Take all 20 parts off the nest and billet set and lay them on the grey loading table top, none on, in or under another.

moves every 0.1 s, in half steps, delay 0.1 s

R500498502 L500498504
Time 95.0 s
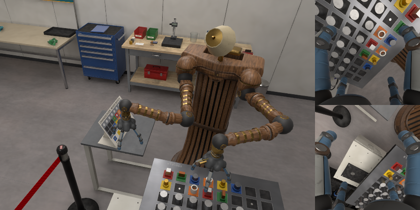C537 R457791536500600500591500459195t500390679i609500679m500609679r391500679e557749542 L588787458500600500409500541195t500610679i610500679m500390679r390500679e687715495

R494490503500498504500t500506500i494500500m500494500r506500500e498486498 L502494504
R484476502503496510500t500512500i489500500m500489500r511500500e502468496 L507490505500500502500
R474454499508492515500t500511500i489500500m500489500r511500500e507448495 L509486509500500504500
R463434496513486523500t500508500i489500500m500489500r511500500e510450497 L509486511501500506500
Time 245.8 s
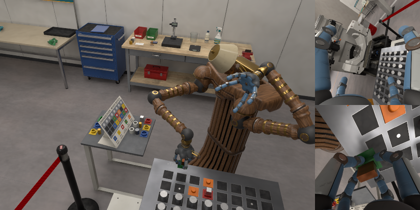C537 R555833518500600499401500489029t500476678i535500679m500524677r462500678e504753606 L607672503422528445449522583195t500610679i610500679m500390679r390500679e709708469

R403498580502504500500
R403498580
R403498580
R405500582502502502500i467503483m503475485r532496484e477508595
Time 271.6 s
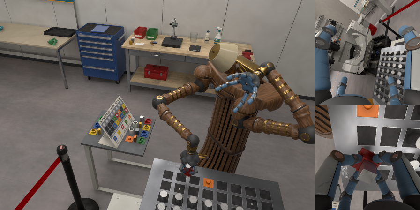C537 R562832504500600499417499445044t500469678i531500677m499532678r467499678e512755593 L607672503422528445449522583195t500610679i610500679m500390679r390500679e709707468

R406500588502530500500
R406500588502530500500
R406500588502530500500
R406500588502530500500
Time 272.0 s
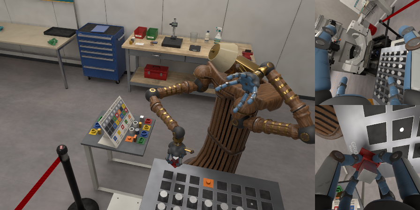C537 R541833523500600499406500465044t500469678i531500677m500532678r468499678e499754615 L607672503422528445449522583195t500610679i610500679m500390679r390500679e709707468

R406500586502530500500
R408502588502530500500e476506598
R410504588502530502500
R410508588500530502500
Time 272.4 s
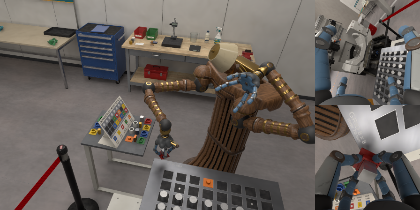C537 R520834542500600500401500487044t500469678i531500677m500532678r468499678e492754639 L607673503422528445449522583195t500610679i610500679m500390679r390500679e709707468

R410510589500530500500
R412514591502530500500i477496488m502472485r527501485
R414520591502530500500
R416528591500530500500
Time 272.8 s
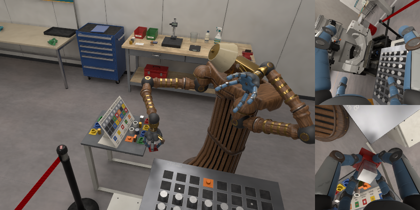C537 R500837561500600500401500510044t500468678i531500677m500532678r468499678e489755661 L607672503422528445449522583195t500610679i610500679m500390679r390500679e709708468

R423536592500528502500
R428546591500528502500e514530579
R438560590500530500500 Le498498498
R448572587500530500500
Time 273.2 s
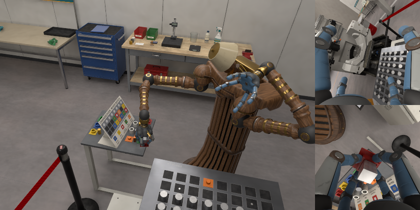C537 R483846580501600500405501532044t500468678i531499677m500532678r468500678e491759681 L607672503422528444449522583195t500610679i610500679m500390679r390500679e709707468

R457582578502526502500
R462578567500518502500
R476582549500510502500
R486578530
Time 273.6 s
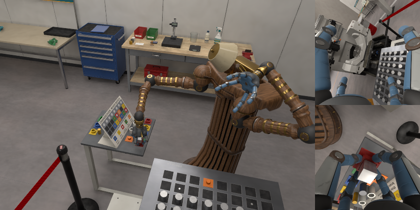C537 R474865596501600500412501548044t500468678i531499677m500532678r468500678e495769695 L606672503422528444449522583195t500610679i610500679m500390679r390500679e709708468

R495572513
R500562504
R502548502t500521489i477498489r526500485
R502536500
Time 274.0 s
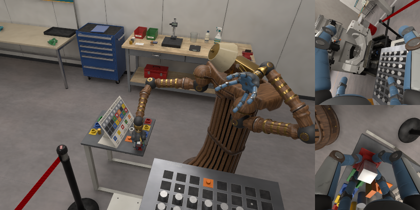C537 R472881599500600500413500549044t500468678i531499677m500532678r468500678e497778695 L606672503422528444449522583195t500610679i610500679m500390679r390500679e709708468

R502522500
hold
R502498502
hold
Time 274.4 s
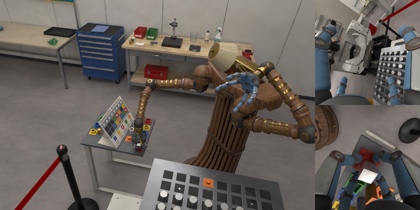C537 R472885599500600500413500549044t500469678i532499677m500532678r468500677e497781694 L607672503422528444449522583195t500610679i610500679m500390679r390500679e709708468

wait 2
Rr526499486
hold
R502498504
hold
R500498502
hold
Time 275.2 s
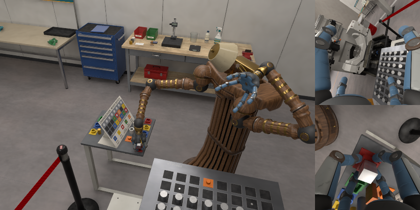C537 R473885599500600500413500549044t500469678i532499677m500532678r468499677e497781695 L607672503422528444449522583195t500610679i610500679m500390679r390500679e709708468

R500500500t500516492i482499492m501479490r520499490
R502502502t500506498i494500498m500492497r507500497
R502502502t500499500i501500500m500501500r499500500
R502500502t500499500i501500500r499500500
Rt500498500i501500500m500501500r499500500
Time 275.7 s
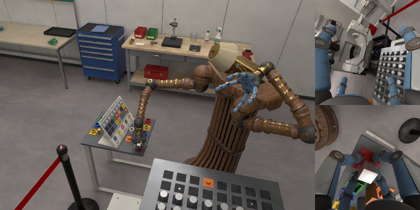C537 R472885599500600500413500549047t500467678i533499678m500534678r466500678e497781695 L607672503422528444449522583195t500610679i610500679m500390679r390500679e709708468

R500498502t500498500i502500500m500501500r498500500
R500494502t500497500i503500500m500502500r497500500
R502488502m500502499
R502480502500498500500t500498500i501500500m500502500r499500500
R502474502500484500500i501500500m500502500r499500500
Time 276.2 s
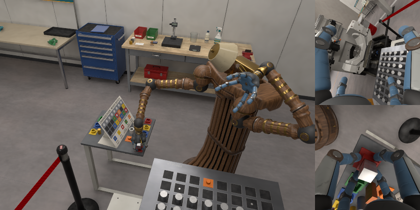C537 R472884599500600500413500549052t500464678i536499678m500536678r464500678e497780695 L606672503422528444449522583195t500610679i610500679m500390679r390500679e709708468

R500472502500470500500t500498500i502501501m500502501r499500501
R500476502500462500500r498500501
R500482502500464500500
R502490502500478498500
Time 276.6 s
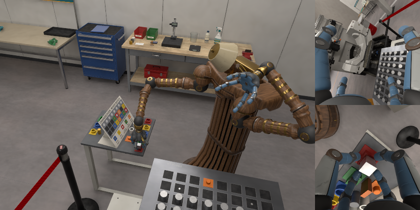C537 R472879599500600500405500531056t500462679i538500679m500538679r462500679e496775695 L607672503422528444449522583195t500610679i610500679m500390679r390500679e709708468

Rm500501500
hold
hold
R500500502t500505500i495500500m500494500r506500500
R500502502t500510500i489500500m500488500r511500500
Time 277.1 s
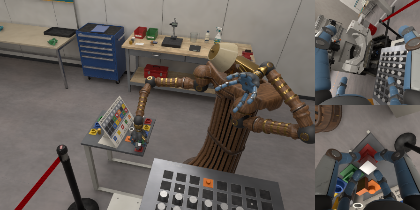C537 R473878599500600500402500521058t500461679i538500679m500539679r462500679e496774695 L607672503422528444449522583195t500610679i610500679m500390679r390500679e709708468

R502500502t500511500i488500500m500488500r512500500
Rt500511500i487500500m500487500r513500500
Rt500511501i488500500m500488500r512500500
Rt500500499i496500498m500497498r503500498
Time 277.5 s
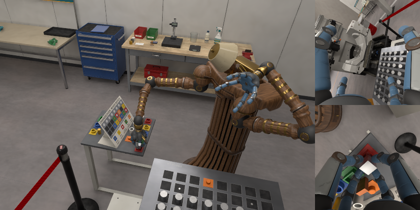C537 R473878599501600500402501521033t500473679i527500680m500526679r474500679e496774695 L607672503422528444449522583195t500610679i610500679m500390679r390500679e709708468

Rt500506495i488500492m500488492r511500492
R500496502t500513490i477500485m500478485r521500485
R500480500t500512493i480501488m500481489r519501489
R500464500t500513492i479501487m500480488r520501488
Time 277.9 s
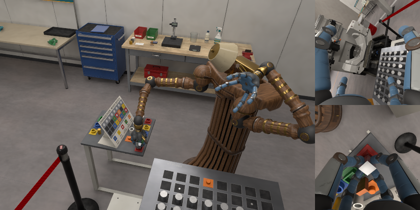C537 R472877599501600500402501521028t500475677i524500678m500523678r477499678e496773696 L606672503422528444449522583195t500610679i610500679m500390679r390500679e709708468

R490452503t500511494i482501489m500483490r517501490
R477450507i480500488m500481489r519501489e498478502
R457468511t500513493i478500487m501479488r521501488e498488496
R441490513t500515491i475500485m501476485r524501485e497500490
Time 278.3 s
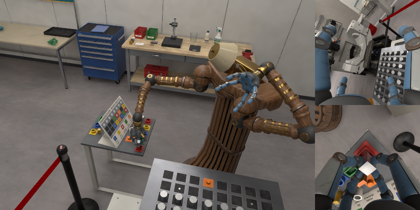C537 R470869600500600500402500521028t500476677i524500678m500523678r476499677e496769696 L607672503422528444449522583195t500610679i610500679m500390679r390500679e709708468

R441512513t500516491i474500484m501475485r525501485
R451526510
R472538505
R492542503
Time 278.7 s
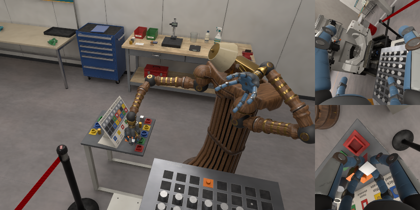C537 R457871602501600500402501521028t500476677i524500678m500523677r477499677e495771694 L606672503422528444449522583195t500610679i610500679m500390679r390500679e709707468

R502538502
R504526502
R502514502
hold
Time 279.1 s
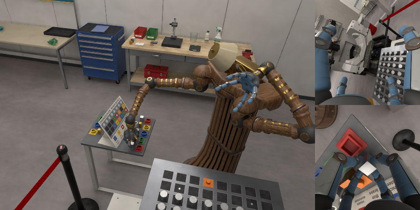C537 R456879602501600500402501521028t500476677i524500678m500523677r477499677e496775693 L607672503422528444449522583195t500610679i610500679m500390679r390500679e709707468

hold
R502496502500500502500
hold
hold
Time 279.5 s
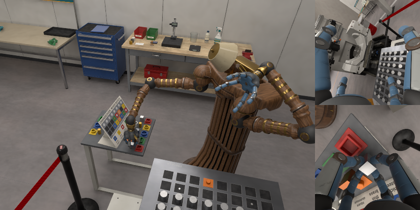C537 R456880602500600500402500521028t500476677i524500678m500523677r477499677e496775693 L606672503422528444449522583195t500610679i610500679m500390679r390500679e709707468

R502500500t500512493i480500488m500481489r519500489
Rt500504498i493500497m500493497r507500497
Rt500499500i501500500m500501500r499500500
R502496502t500499500i501500500m500501500r499500500
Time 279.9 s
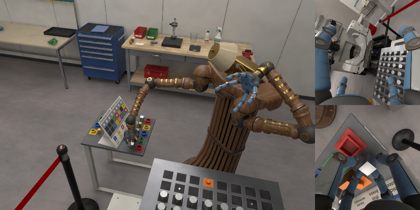C537 R456880602500600500402500521029t500475677i524500678m500524677r476499677e496775693 L607672503422528444449522583195t500610679i610500679m500390679r390500679e709707468

R502496502t500498500i502500500m500501500r499500500
R502492502m500502499r498500499
R502476502t500494500i506500500m500507500r493500500
R502458500t500488501i512500500m500514500r487500501
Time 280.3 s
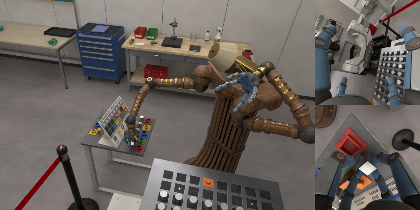C537 R456879602500600500402500521034t500473677i527500678m500526678r474499678e496775693 L606672503422528444449522583195t500610679i610500679m500390679r390500679e709707468

R511436491t500483501i517500500m500518501r482500501
R524418479t500483501i518500501m500518501r482501501
R543414458500494498500e492464485
R561420438500488498500
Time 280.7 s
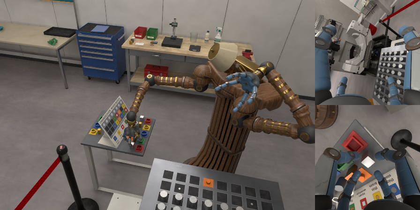C537 R460864599499600500402499521073t500453678i546500679m500546679r454500679e495765693 L607672503422528444449522583195t500610679i610500679m500390679r390500679e709707468

R572426429500484500500
R576430426500484500500
R578436426500484498500
R584444427502482498500
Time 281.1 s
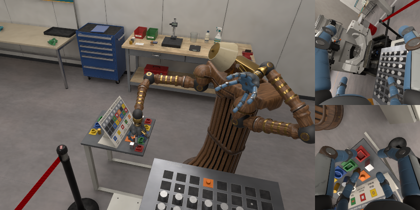C537 R473850585499600500401499511080t500450679i549500679m500550679r450500679e492759686 L607672503422528444449522583195t500610679i610500679m500390679r390500679e709707468

R590454427500484498500
R594462426500484498500
R598470428500484500500
R600474429500484500500
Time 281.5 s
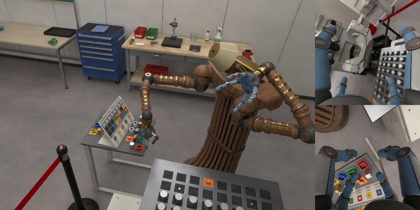C537 R492839569500600500400500499080t500450679i549500679m500550679r450500679e490753672 L607672503422528444449522583195t500610679i610500679m500390679r390500679e709707468

R600480429500484498500
R600484431500484498500e502506415
R603486433498484498500
R605488433498484498500
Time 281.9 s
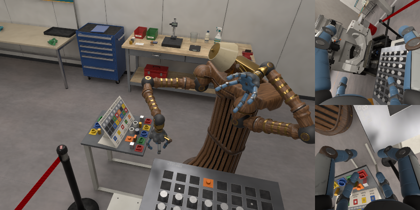C537 R514835553500600501401500486080t500450679i549500679m500550679r450500679e490751653 L607673502422528444449522583195t500610679i610500679m500390679r390500679e709707468

R605492433500482500500
R605496433500482500500
R605496435498484498500
R605496435498484498500
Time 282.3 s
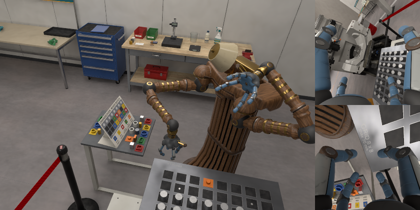C537 R537833537500600501404500473080t500450679i549500679m500550679r450500679e494751631 L607672503422528444449522583195t500610679i610500679m500390679r390500679e709707468

R603496435498484500500
R605498435498484500500
R605498435498484500500
R605498435500484498500
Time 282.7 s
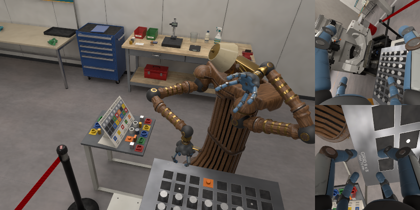C537 R560833522500600500407500462080t500450679i549500679m500550679r450500679e503751608 L607672503422528444449522583195t500610679i610500679m500390679r390500679e709707468

R605496435500484498500
R605498437498484500500
R601502439496486500500
R594506442496488498500e570520427
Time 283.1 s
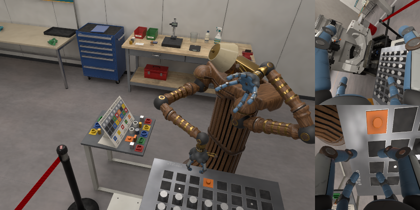C537 R583833507500600501413500451080t500450679i549500679m500550679r450500679e518752587 L607672502422528444449522583195t500610679i610500679m500390679r390500679e709707469

R577514452
R560522464498498500500
R538528477
R519526490
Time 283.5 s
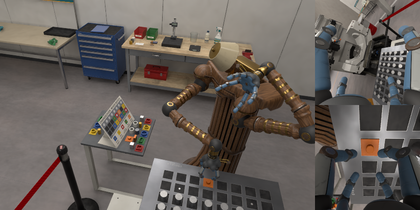C537 R601836496500600501416500446080t500450679i549500679m500550679r450500679e532756573 L607673502422528444449522583195t500610679i610500679m500390679r390500679e709706468

R506518499
hold
hold
hold
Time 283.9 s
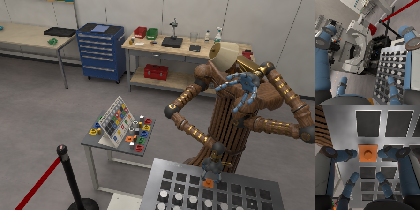C537 R604840495500600500416500446080t500450679i550500679m500550679r450500679e534758571 L607672503422528444449522583195t500610679i610500679m500390679r390500679e709706468

R502498502
hold
R500510502t500505500i494500500m500495500r505500500
R500528502t500510500i489500500m500489500r511500500
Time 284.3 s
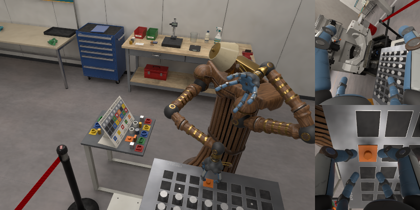C537 R604840495500600500416500446080t500450679i550500679m500550679r450500679e534758571 L607672502422528444449522583195t500610679i610500679m500390679r390500679e709706468

R502546500t500511500i488500500m500488500r512500500
R504554500t500511500i488500500m500488500r512500500
R502552502t500511500i487500500m500488500r512500500
R500538502t500511500i487500500m500488500r512500500
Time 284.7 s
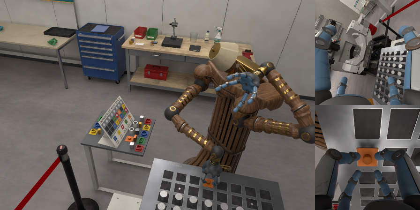C537 R604849494500600501416500446056t500462679i537500679m500538679r462500679e535763571 L607672503422528444449522583195t500610679i610500679m500390679r390500679e709706468

R500522504t500512501i487500500m500487500r513500500
R500508504t500512500i487500499m500487499r513500499
Rt500506499i493500499m500494499r506500499
Ri497500499
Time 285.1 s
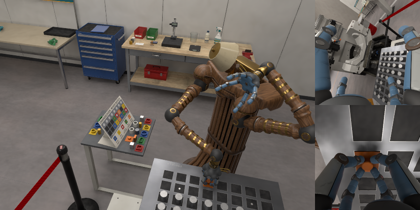C537 R604855494500600500416500446028t500476680i523500680m500524680r476500680e536766571 L607672503422528444449522583195t500610679i610500679m500390679r390500679e709706468

R500500502t500510495i486500492m500487493r514499493
Rt500517491i475500485m500476486r525499486
Rt500523486i468500479m500469480r532499479
R500498504t500522487m500470481
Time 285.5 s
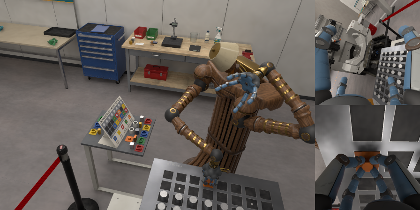C537 R604855494500600500416500446025t500478679i522500679m500522679r477500679e536766571 L607672502422528444449522583195t500610679i610500679m500390679r390500679e709706468

Ri469500480r531499480
hold
hold
R500482504
R500464504
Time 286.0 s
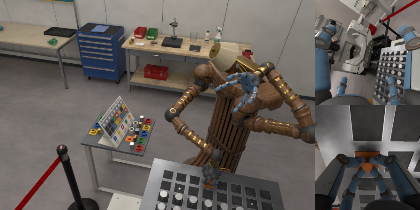C537 R604856494500600500416500446024t500478679i521500679m500522679r477501679e536766571 L607672503422528444449522583195t500610679i610500679m500390679r390500679e709706468

R498440502
R495422507
R469416524
R437426546
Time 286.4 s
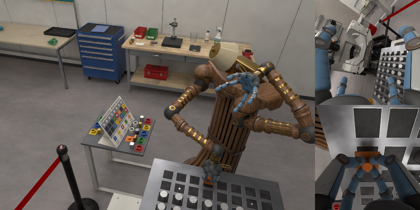C537 R603844494500600500416500446024t500478679i521500679m500522679r477501679e534759572 L607672503422528444449522583195t500610679i610500679m500390679r390500679e709706468

R412450559
R400476569
R394492573e424502586
R394498573
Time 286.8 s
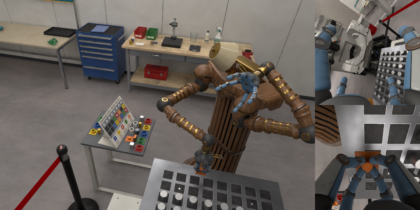C537 R583832508500600499416499446024t500478679i521500679m500522679r477501679e514752591 L606672503422528445449522583195t500610679i610500679m500390679r390500679e709706468

R396502571
R396502571
R396500573
R396500573
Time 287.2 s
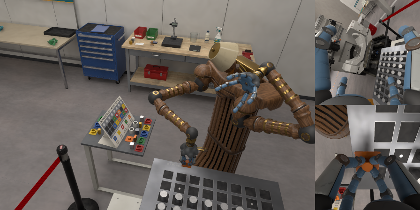C537 R562833521500600499416500446024t500478679i521500679m500522679r477501679e503752607 L607672503422528444449522583195t500610679i610500679m500390679r390500679e709706468

R396500573
R396500571
R396502571
R396504571
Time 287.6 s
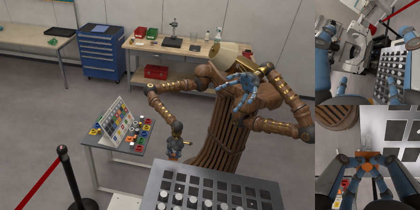C537 R539833536500600499416500446024t500478679i521500679m500522679r477501679e494751630 L607672503422528445449522583195t500610679i610500679m500390679r390500679e709706468

R396504573
R396506573e489506592
R398510573m499471482e493514590
R398514573e498510583
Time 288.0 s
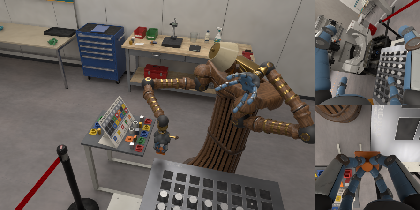C537 R516834552500600500416500446024t500478679i521500679m500522679r477501679e490751652 L607672503422528445449522583195t500610679i610500679m500390679r390500679e709707468

R398516573
R400520573
R400520573
R402530572
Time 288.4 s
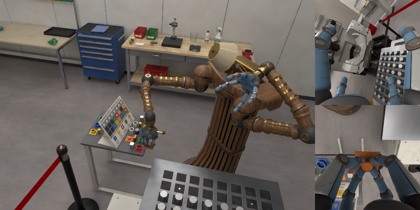C537 R493838567500600500416500446024t500478679i521500679m500522679r477501679e490753671 L607672503422528445449522583195t500610679i610500679m500390679r390500679e709707468

R404536572
R406540572
R408548574
R412552571
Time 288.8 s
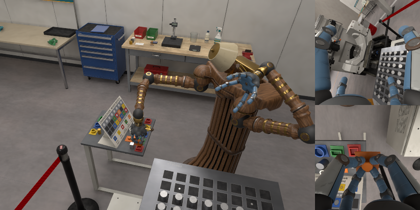C537 R471846583501600500416501446024t500478679i521500679m500522679r477501679e492757683 L607672503422528444449522583195t500610679i610500679m500390679r390500679e709707468

R414554569
R416556569
R423560562
R436566552
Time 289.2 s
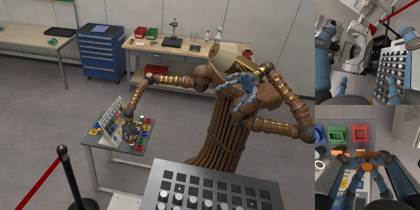C537 R452858598501600500416501446024t500478679i521500679m500522679r477501679e494764690 L607672503422528444449522583195t500610679i610500679m500390679r390500679e709707468

R458570533t500521488i469498480r531498480
R480574519
R495566507e504548485
R500556500e504540485
